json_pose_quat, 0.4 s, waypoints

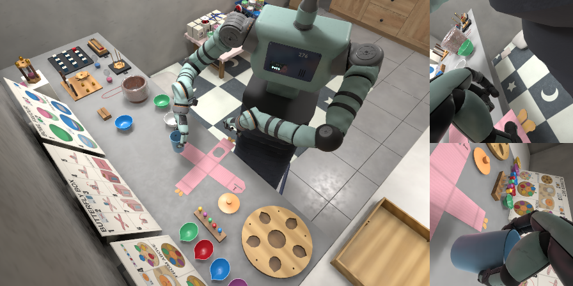R 419 -316 138, 29 -32 -90, 74 68 0, 49, tips 12 9 104, 18 71 105, 4 71 105. L 233 -140 57, 0 0 -100, 31 95 0, 27, tips 13 -12 90, 13 -67 91, 5 -37 62. Base. Camera 963 53 992, -55 -21 -81, -37 93 2
{"right": {"position": [0.419, -0.316, 0.138], "rotation": [0.200, 0.393, 0.893, -0.089], "gripper": 0.049, "thumb": [0.012, 0.009, 0.104], "index": [0.018, 0.071, 0.105], "middle": [0.004, 0.071, 0.105]}, "left": {"position": [0.233, -0.140, 0.057], "rotation": [0.001, -0.159, -0.987, -0.001], "gripper": 0.027, "thumb": [0.013, -0.012, 0.090], "index": [0.013, -0.067, 0.091], "middle": [0.005, -0.037, 0.062]}, "base": [0.000, 0.000, 0.000]}

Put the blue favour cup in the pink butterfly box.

{"right": {"position": [0.407, -0.219, 0.134], "rotation": [0.199, 0.391, 0.894, -0.086], "gripper": 0.035, "thumb": [0.013, 0.026, 0.102], "index": [0.017, 0.060, 0.104], "middle": [0.004, 0.067, 0.105]}, "left": {"position": [0.232, -0.140, 0.057], "thumb": [0.012, -0.012, 0.090]}}
